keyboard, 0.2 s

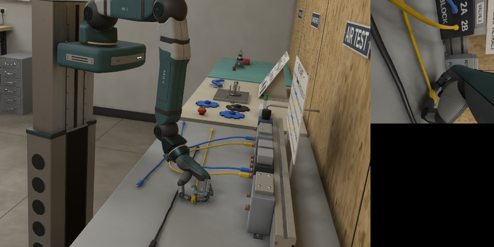R 75 583 1167, -8 81 -59, 99 1 -12, 7, tips 17 31 105, 18 62 106, 6 43 74. Base. Camera 582, 2 28 96, 100 -9 0

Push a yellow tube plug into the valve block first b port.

> z5 thumb 0 -1 0 index -1 1 1 middle 0 0 1
